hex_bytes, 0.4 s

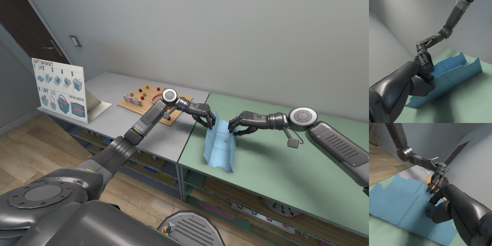R 207 424 342, -41 90 17, -83 -44 34, 8, tips 13 34 124, 17 57 125, 6 57 125, -10 43 56, -22 42 51. L 107 427 381, 54 81 -22, -75 59 30, 0, tips 15 -43 124, 24 -53 126, 5 -53 125, -10 -43 56, -22 -42 51. Base. Head 22 44. Camera 510, -1 73 69, 100 2 0

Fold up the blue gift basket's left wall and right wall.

80C8A7907688806804CB481E79F81184484D80980083980C8017DB84C8007EF859800800800800800800FFF800800800800800800800800800800800800800800800800800800800800
